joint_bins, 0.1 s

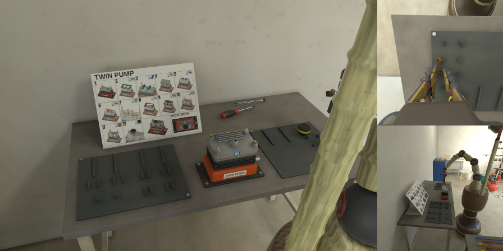R joints 29 23 32 83 0 42 141, 558 -293 845, 0 0 -100, -17 99 0, 19. Torso joints 175. Base. Camera -275 417 1582, 80 -12 -59, -15 -99 0

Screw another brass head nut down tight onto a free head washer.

128 129 129 127 128 127 127 37 128 128 128 128
